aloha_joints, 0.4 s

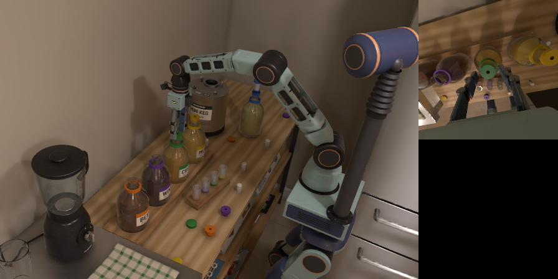R joints -16 39 -19 75 14 69 -8, 610 48 258, -1 1 -100, 7 -100 -1, 60. Torso joints 404. Base. Camera -106 1317 1219, 34 -75 -56, -88 -47 9
[-0.285, 0.679, -0.338, 1.311, 0.237, 1.196, -0.146, 0.43, 0.404, 0.000, 0.000, 0.000]

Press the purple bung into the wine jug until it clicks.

[-0.342, 0.515, -0.338, 1.580, 0.187, 1.084, -0.173, 0.43, 0.404, 0.000, 0.000, 0.000]
